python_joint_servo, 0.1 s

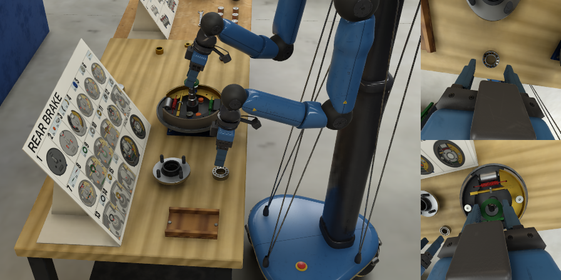R joints -19 4 123 -11 -110 28, 472 -128 1046, 33 -9 -94, -25 -97 0, 50. L joints -6 -5 117 2 -102 -9, 427 175 950, 17 -4 -99, -26 -97 0, 66. Torso joints 790. Base. Camera 677 1421 2038, -13 -77 -63, -98 18 -1
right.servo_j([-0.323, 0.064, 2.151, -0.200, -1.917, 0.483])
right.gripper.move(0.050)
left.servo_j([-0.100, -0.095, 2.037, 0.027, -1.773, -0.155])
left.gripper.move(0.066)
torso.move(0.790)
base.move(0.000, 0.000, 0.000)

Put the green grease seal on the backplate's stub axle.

right.servo_j([-0.323, 0.054, 2.138, -0.199, -1.893, 0.488])
right.gripper.move(0.041)
